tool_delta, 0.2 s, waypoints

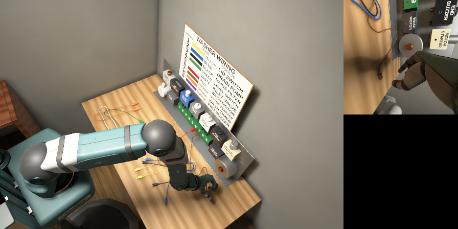R 261 1053 338, 52 74 -44, 65 0 76, 15, tips 15 25 124, 15 68 125, 6 43 74. Base. Camera 1134, 6 80 59, 100 -7 0

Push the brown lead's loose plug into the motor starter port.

R503499516507515510499t500500500i500500500m500500500 B500500500
